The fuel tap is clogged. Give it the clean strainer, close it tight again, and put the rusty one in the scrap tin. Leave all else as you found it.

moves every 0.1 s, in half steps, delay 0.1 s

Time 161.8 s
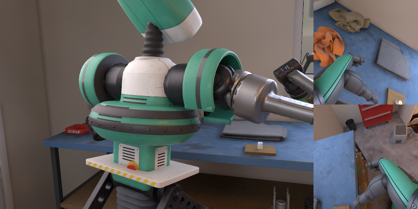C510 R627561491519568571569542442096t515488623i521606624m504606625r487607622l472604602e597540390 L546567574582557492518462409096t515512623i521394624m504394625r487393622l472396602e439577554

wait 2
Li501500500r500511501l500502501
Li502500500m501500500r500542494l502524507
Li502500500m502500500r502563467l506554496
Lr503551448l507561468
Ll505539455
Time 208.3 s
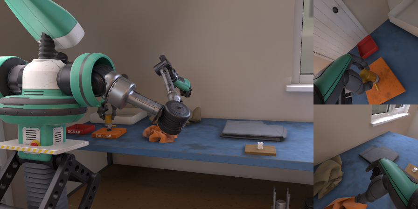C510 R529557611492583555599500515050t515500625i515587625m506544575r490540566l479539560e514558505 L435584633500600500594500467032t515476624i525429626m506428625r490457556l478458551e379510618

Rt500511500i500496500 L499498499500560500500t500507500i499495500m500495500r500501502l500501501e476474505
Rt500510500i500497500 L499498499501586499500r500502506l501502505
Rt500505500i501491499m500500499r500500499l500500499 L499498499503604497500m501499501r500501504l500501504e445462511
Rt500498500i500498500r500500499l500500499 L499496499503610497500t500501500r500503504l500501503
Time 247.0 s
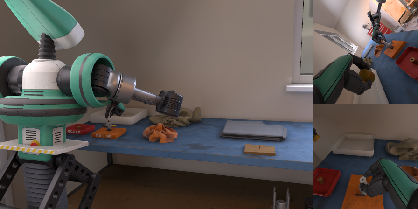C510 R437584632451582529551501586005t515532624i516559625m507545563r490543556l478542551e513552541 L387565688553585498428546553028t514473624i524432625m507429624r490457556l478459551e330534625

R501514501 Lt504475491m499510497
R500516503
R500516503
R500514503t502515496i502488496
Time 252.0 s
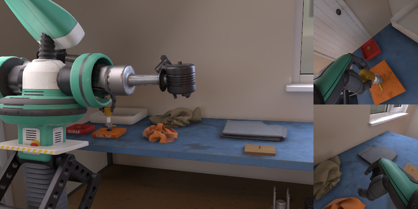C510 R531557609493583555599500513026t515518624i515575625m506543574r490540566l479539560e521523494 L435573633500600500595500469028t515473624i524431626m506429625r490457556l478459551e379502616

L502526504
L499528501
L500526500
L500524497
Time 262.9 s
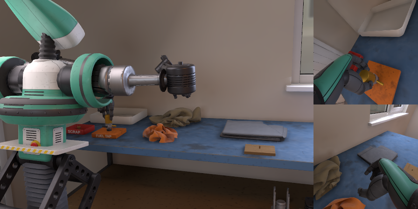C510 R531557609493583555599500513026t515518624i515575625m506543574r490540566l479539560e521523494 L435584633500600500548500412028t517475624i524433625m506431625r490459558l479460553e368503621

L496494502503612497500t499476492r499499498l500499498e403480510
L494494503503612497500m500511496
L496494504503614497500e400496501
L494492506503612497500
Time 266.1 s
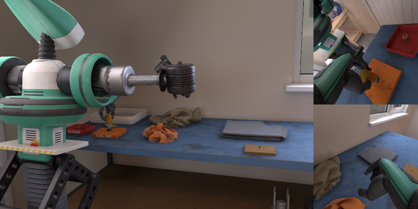C510 R531557608493583555599500513026t515518624i515575625m506543574r490540566l479539560e521523494 L434584633500600500574500567029t512473624i524431625m506428625r490457556l478458551e380524619

L500500503499470501500t500502500i500499500m500499500
L501500501499450501500t500503500i500499500m500499500e480502509
L501500501499422501500t500504500i500497500m500498500
L500498503497400500500t502506501i499495500m500497500r500500503l500502504
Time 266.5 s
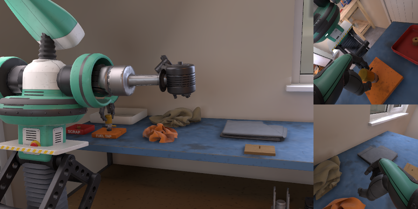C510 R531557609493583555599500513026t515518624i515575625m506543574r490540566l479539560e521523494 L434584634500600501554500584035t512476624i525428625m506424626r490457556l478458551e377524621

L499496501497390500500t502505501i499496500m500498499r500501504l500501503e409504529
L497496503497388500500t502504500i498498499r500502507l501502506
L499494501497386500500t502502500m500500499r500501504l501501502e389492519
L499496501496386499500i499501500m500502500r500499504l500500502
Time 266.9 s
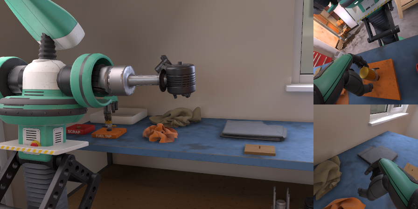C510 R531557609493583555599500513026t515518624i515575625m506543574r490540566l479539560e521523494 L434584634499600501480499598045t514481624i524422625m506421625r490459562l478460555e361525626

L499494501497388497500m500503500r500500502l500500502e388480502
L499496501497388497500i500502500r500500502
L497496500497390497500i500503500e415458488
L500496497497396497500r500501501l500500502e442430483
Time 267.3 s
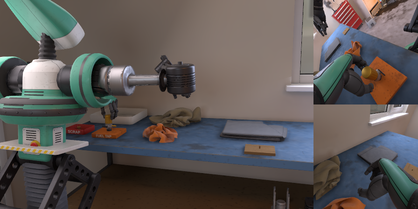C510 R531557609493583555599500513026t515518624i515575625m506543574r490540566l479539560e521523494 L434584634499600501415499553044t515482624i523423625m506424625r490459564l478461558e339521627

L501496496497412497500r500501501
Re499500501 L503498494497430497500l501500501e500418483
L503500494497440500500r500500501
L500498494497444500500e524428481
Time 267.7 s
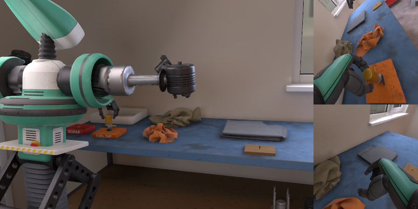C510 R531557609493583555599500513026t515518624i515575625m506543574r490540566l479539560e521523494 L434584634500600500400500496043t515482624i523424625m506424625r490460566l479461559e332506623

L497500494497444500500e512466490
L498502496497442500500e500506503
L500500500499442501500e499538513
L500500503499432501500e507542515
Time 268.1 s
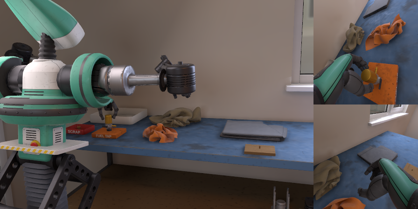C510 R531557609493583555599500513026t515518624i515575625m506543574r490540566l479539560e521523494 L434584633500600500410500456043t515482624i523425625m506424625r490460566l479461559e335498621

L500502500499414501500
L503500500499398501500
L503500497497390503500e592500505
L503502497497388503500
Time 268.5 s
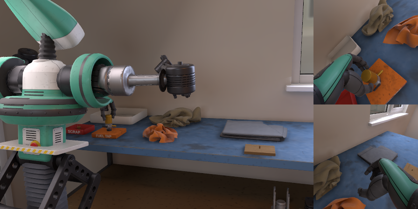C510 R531557609493583555599500513026t515518624i515575625m506543574r490540566l479539560e521523494 L434584633500600500446500416043t515482624i523425625m506424625r490460566l479461559e341504624

L501502499497388503500e605508494
L500504500497388503500
L500502500496388504500e589524488
L501502499496388504500e587520481
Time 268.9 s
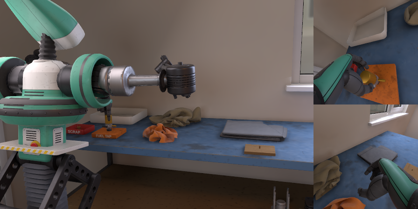C510 R531557609493583555599500513026t515518624i515575625m506543574r490540566l479539560e521524494 L434584634501600500533500406043t515482624i523425625m506424625r490460566l479461559e360506624

L500502497496388504500
L500500497497396503500
L500502500497420503500e539524488
L500500500499448501500e528502488
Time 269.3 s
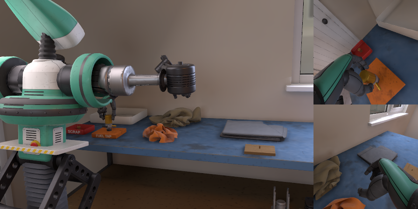C510 R531557609493583555599500513026t515518624i515575625m506543574r490540566l479539560e521523494 L435584633500600501589500455043t515482624i523425625m506424625r490460566l479461559e375512620

L500500500500476500500
hold
hold
hold
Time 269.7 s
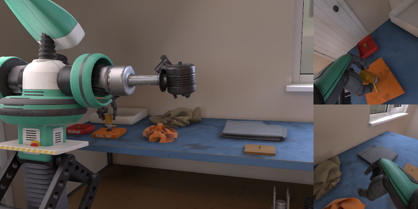C510 R531557609493583555599500513026t515518624i515575625m506543574r490540566l479539560e521523494 L435584633500600501595500470043t515482624i523425625m506424625r490460566l479461559e379513619

L500498500t500496500i500504500m500504500
Lt500495500i500505500
Lm500504500
Lt500496500i500505500m500504500
Lt500496500i500505500m500504500
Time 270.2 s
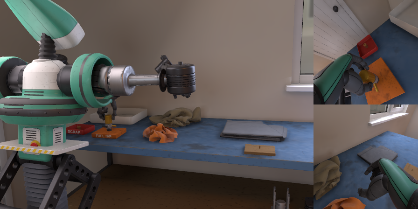C510 R531557609493583555599500513026t515518624i515575625m506543574r490540566l479539560e521523494 L435584633500600501595500469035t515478624i523429625m506428625r490460566l479461559e378513619

Lt500501500i500505500m500499500
Lt500499500i501500500m501500500
Lt501491498i500503499m500504499r500500499
Lt501482496i499507498m500509498r500500497l500500497
Lt501484496m500508498
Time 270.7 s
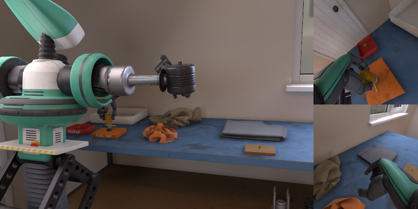C510 R531557609493583555599500513026t515518624i515575625m506543574r490540566l479539560e521523494 L435584633500600501595500469031t515477624i524432625m506429625r490460566l479461559e378513619

L500500500500506500500t501482495i499508498m500508497r500500497
L499500499500524500500r500500497l501499498
L499498499500548500500t501483496l501499498
L499498499501580499500r500500497l501499498
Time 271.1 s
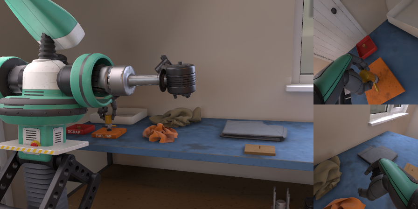C510 R531557609493583555599500513026t515518624i515575625m506543574r490540566l479539560e521523494 L435584633500600500593500463029t516475624i524433625m506430625r490460562l479460556e378512619

L499498499503602497500t500482495m500509497r500500497l500500498e447462513
L497498500503612497500t500479494i498509497m500510497l500500498
L497496500504614498500t500477493i498511497m500511497r500499497l500500498e424460511
L497496500504612498500t500475492l500499498
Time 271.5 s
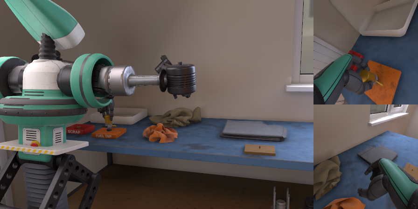C510 R531557609493583555599500513026t515518624i515575625m506543574r490540566l479539560e521524494 L435584633500600500558500419029t516475624i524433625m506431625r490460559l479459554e368506622

L496496502504612498500e407478508
L494494503503612497500m499510496r500499499
L494494506503612497500e394496501
L494494506503612497500e405498496
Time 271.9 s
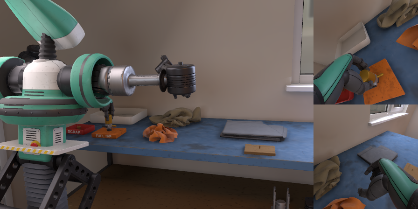C510 R531557609493583555599500513026t515518624i515575625m506543574r490540566l479539560e521523494 L435585633500600500471500404028t517475624i523433625m506431625r490459557l478459551e350502623

L496492507503606497500t498476492m500510496r499499499e428498492
L497492509503586497500e457486490
L499492510504568496500e479484491
L497490511503560497500t496477493i498513496r500499500
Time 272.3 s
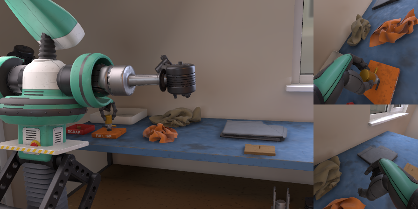C510 R531557609493583555599500513026t515518624i515575625m506543574r490540566l479539560e521523494 L434585632499600500414499449028t518474624i524432626m506431625r490458556l478458551e336500622

L499490513503558497500e473528505
L499490516503558497500e469560512
L498492517501560496500
L499492518503562497500
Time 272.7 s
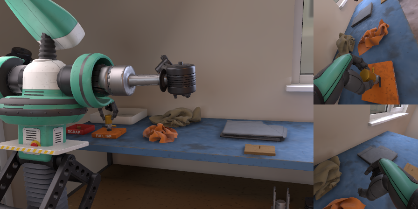C510 R531557608493583556599500513026t515518624i515575625m506543574r490540566l479539560e521523494 L434585632498600500400498491028t518474624i524432625m506431625r490457556l478458551e332505623

L499492518503574497500t494478493
L499494518501588499500e537558513
L500494517501600499500t499478492i498514496e563546512
L502496516501606499500e587534510
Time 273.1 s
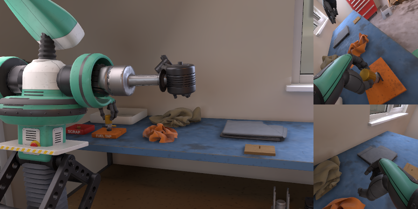C510 R531557608493583556599500513026t515518624i515575625m506543574r490540566l479539560e521523494 L434585632499600501411499545028t519473624i524430626m506430625r490457556l478458551e334519626

L503496514501610499500t499480493i498516496m500514495e603526504
L503496511501612499500e614516495
L503498508501612499500e618506485
L502500507503612500500t496482494i497518495e615500477
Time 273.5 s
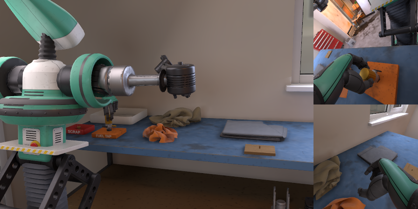C510 R531557609493583555599500513026t515518624i515575625m506543574r490540566l479539560e521523494 L434585633500600500470500595027t520471623i525428626m506428625r490457556l478458551e354525627

L502500507503612500500
L502500504504612501500
L502500504504594501500e567488476
L502500504503570503500t501480494i498515496
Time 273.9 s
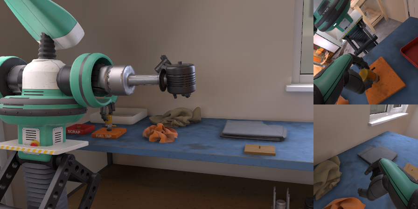C510 R531557608493583555599500513026t515518624i515575625m506543574r490540566l479539560e521523494 L434584633501600500548500588028t517472624i524430625m506428625r490457556l478458551e374526622

L502500504501540501500
L500500503501516501500
hold
Lt503479493
